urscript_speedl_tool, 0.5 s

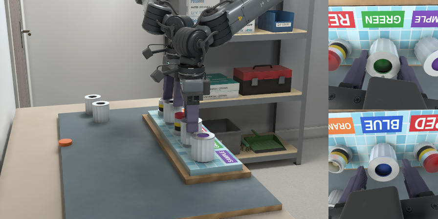R 22 355 1287, -10 99 -3, 38 1 -92, 64. L 66 370 1102, 1 100 0, 5 0 -100, 53. Base. Camera 474, 0 29 96, 100 1 0

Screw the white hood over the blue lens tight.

speedl(in_tool([0.001, -0.001, 0.027, -0.01, 0.20, 0.00]), a=5) # right
rq_move(126) # right
speedl(in_tool([0.000, 0.000, 0.000, 0.00, 0.00, 0.00]), a=5) # left
rq_move(131) # left
set_base([0.000, 0.000, 0.000])
